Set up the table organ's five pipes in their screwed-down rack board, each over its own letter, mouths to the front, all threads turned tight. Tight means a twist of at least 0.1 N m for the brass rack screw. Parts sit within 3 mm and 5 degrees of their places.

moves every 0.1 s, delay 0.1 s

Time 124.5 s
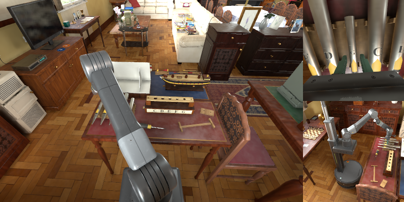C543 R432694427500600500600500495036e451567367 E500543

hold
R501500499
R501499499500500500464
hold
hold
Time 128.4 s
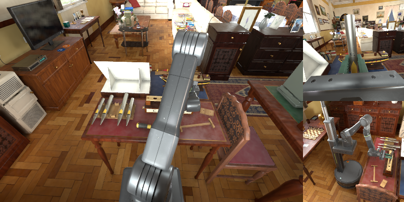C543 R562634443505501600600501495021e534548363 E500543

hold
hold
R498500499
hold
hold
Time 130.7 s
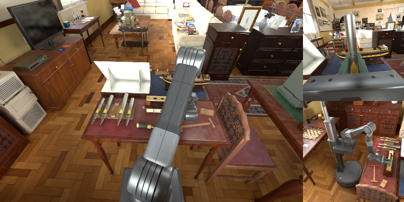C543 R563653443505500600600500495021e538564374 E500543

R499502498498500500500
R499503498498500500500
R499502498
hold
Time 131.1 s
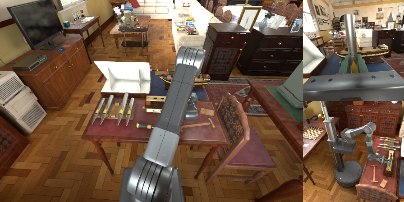C543 R563653443505501600600500495021e539564374 E500543

hold
R499499499500500500500
hold
hold
hold
R499499499500500500510
R499499499500500500509
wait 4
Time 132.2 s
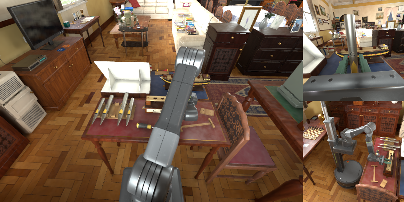C543 R562653443505502600600500495030e538564374 E500543

hold
hold
hold
hold
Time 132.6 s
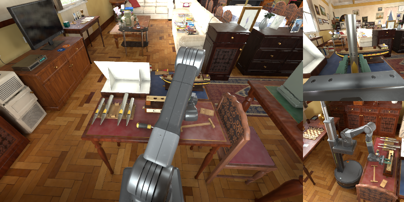C543 R562653443505502600600500495030e538564374 E500543

R500499499
R500499499499500500500
hold
hold
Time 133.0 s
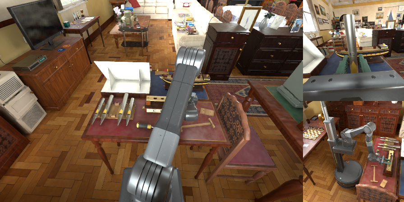C543 R563653443505502600600500495030e538563373 E500543

hold
R499500494
R498500488500500500511
R497499481
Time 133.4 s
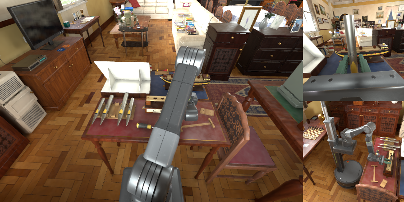C543 R563654441505503600600500495030e539563373 E500543

R494499477499500500500
R484500477495498501500
R473501480491497503500
R460502487486496504500
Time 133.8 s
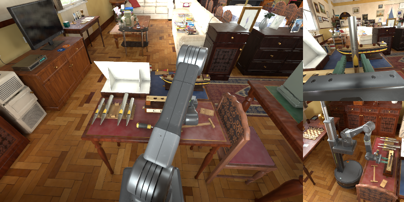C543 R558654432503508600600501496041e537558370 E500543

R449504495482494504500
R442505499481494504500
R440505500480494504500
R439505501480493503500
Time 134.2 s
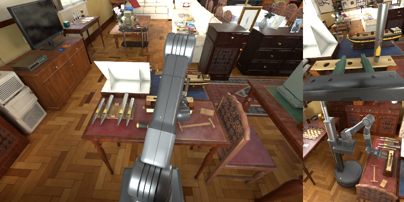C543 R535656430494534594600508503041e518545366 E500543

R439505501481494503500
R439505500482495502500
R440506500482495501500
R440506500483495500500
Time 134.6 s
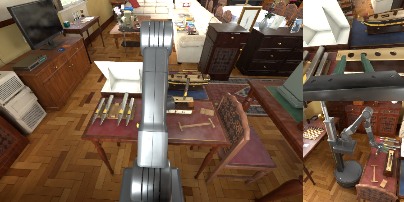C543 R508659431485559580599513509041e499536359 E500543

R441506500484496500500
R441507499484497499500
R442507499484497499500
R442507499484498499500
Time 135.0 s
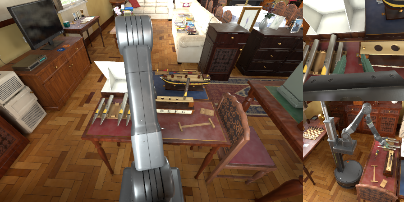C543 R482662431482577562598515510041e484534354 E500543

R443508499484499498500
R442509499484500497500
R441510497485501497500
R444510499486502496500
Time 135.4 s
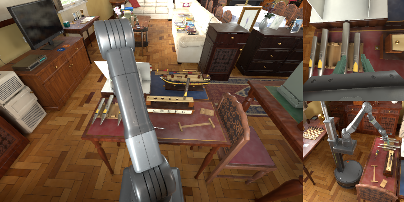C543 R456666431485590541599513507041e470539354 E500543

R445510500486502496500
R445510500486502496500
R445510499487502496500
R445510500487503497500
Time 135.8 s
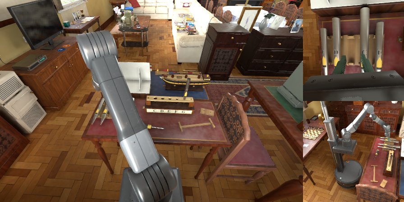C543 R431671431493597522600507502041e455550357 E500543

R446510500488504497500
R452510500490503497500
R460508499492502497500
R472504499494501499500
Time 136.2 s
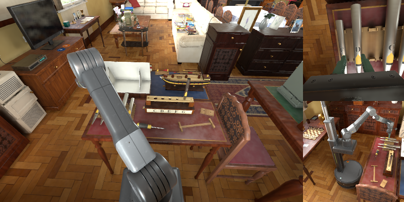C543 R408676431499600505600501496041e442566360 E500543

R483502499496501500500
R493500500
R499500500
hold
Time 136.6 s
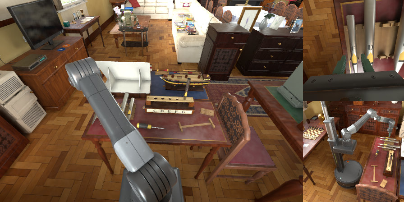C543 R402677431500600500600500495041e440570361 E500543

hold
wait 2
R502498499
hold
R502499499
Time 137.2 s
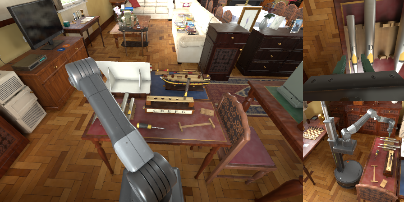C543 R402677431500600500600500495041e440570361 E500543

hold
hold
hold
R501504499
R501511499
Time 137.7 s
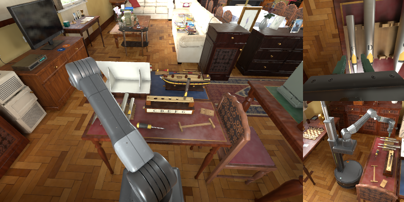C543 R402678431500600500600500495041e440570362 E500543

R501521500
R500529500
R500529499
R501524499
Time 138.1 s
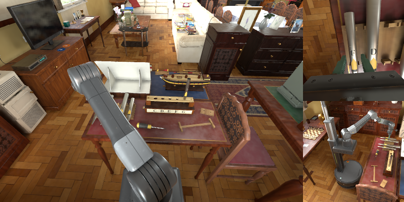C543 R402689431500600500600500495041e438578364 E500543

R501515499
R501508499
R501503499
hold
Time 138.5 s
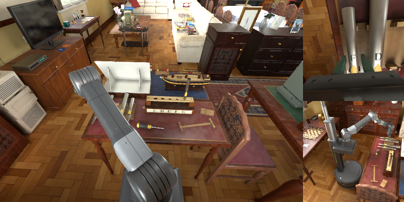C543 R402694431500600500600500495041e437581365 E500543

hold
R500499499500500500460
hold
R501499499
hold
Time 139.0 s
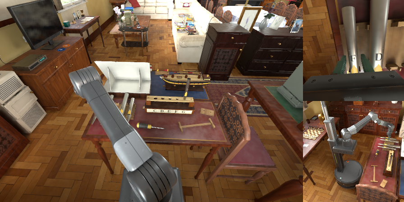C543 R402695431500600500600500495037e437581365 E500543

hold
hold
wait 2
R501494499
R501488499
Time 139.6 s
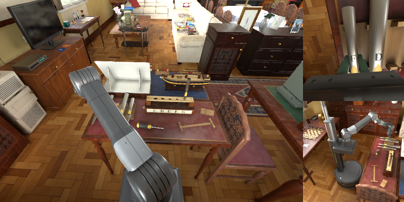C543 R402694431500600500600500495025e437580365 E500543

R502479499
R504471500501500500500
R511465501503500501500
R521464501505500502500
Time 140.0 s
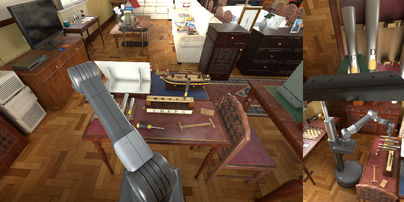C543 R404683432499600502600501495025e440571362 E500543

R534466502508499504500
R544469503510498505500
R551470503512498505500
R553471504514499506500
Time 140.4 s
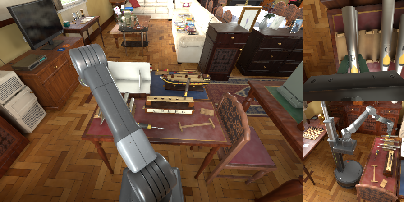C543 R422669433492598517600509498025e454551357 E500543

R554472504515499506500
R555472504516499505500
R555473504516499504500
R555474504517500504500
